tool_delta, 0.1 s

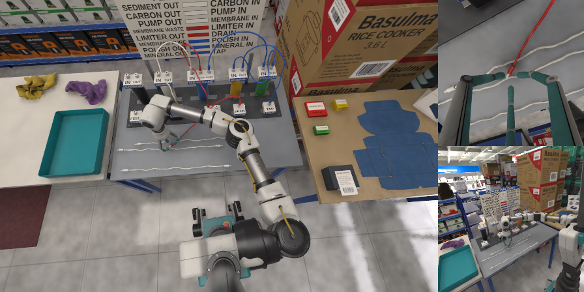R -271 934 369, 0 100 0, 66 0 -76, 32, tips 0 -23 200, 20 11 199, -19 11 200. Base. Camera 1739, 0 93 36, 100 0 0

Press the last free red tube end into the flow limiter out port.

R513498526500500501499t500500500i500501500m499501500 B500500500
